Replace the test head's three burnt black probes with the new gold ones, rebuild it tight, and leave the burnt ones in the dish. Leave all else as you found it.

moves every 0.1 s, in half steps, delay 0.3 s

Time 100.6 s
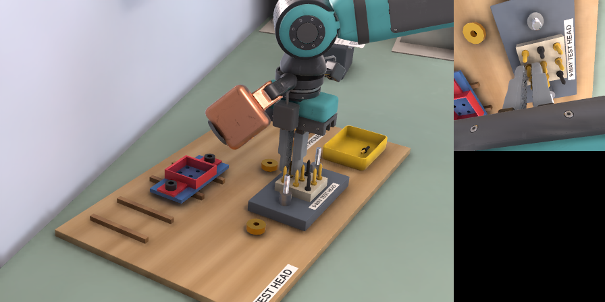C528 R533631484500600500585500447009

hold
R502482500
R504466501
R515454504
R527454506
R540468510
R544484511
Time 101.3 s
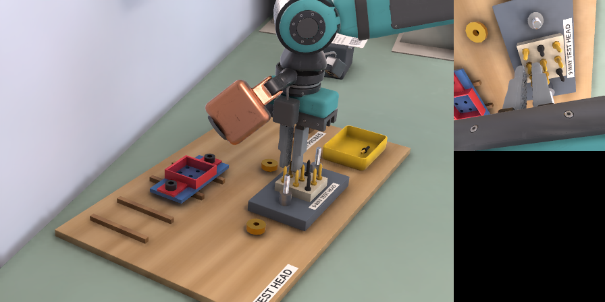C528 R533627485500600500585500447009

R536494508
hold
hold
hold
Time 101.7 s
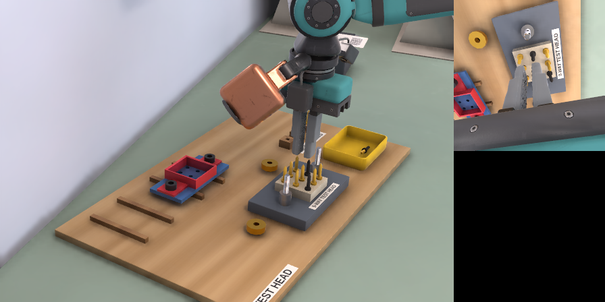C528 R539624486500600500585500447009

hold
R504508501
R504520501
R504530501
R502532502
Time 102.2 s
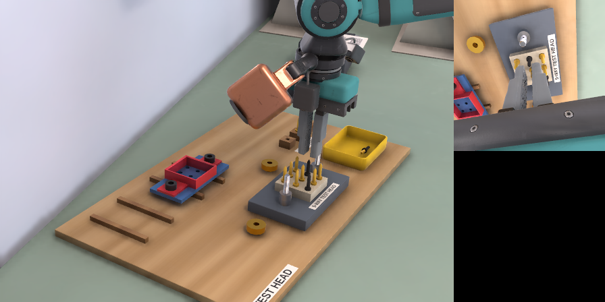C528 R540625486500600500585500447009

R502526502
R502518502
hold
hold
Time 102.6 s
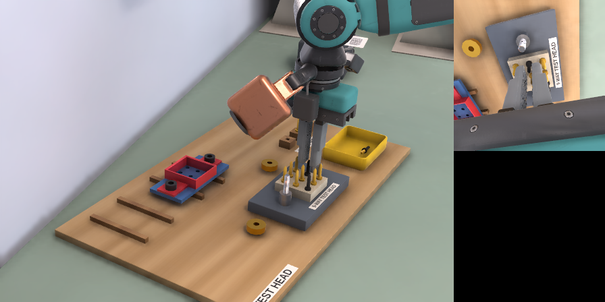C528 R540629486500600500585500447009

hold
R502498500500500500491
hold
hold
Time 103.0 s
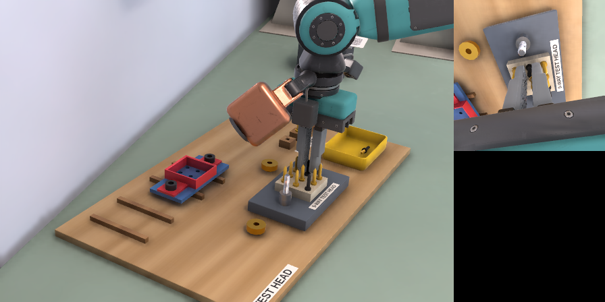C528 R540631486500600500585500447009

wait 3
R502482500
R502464500
R502430500
R507404505498500502500
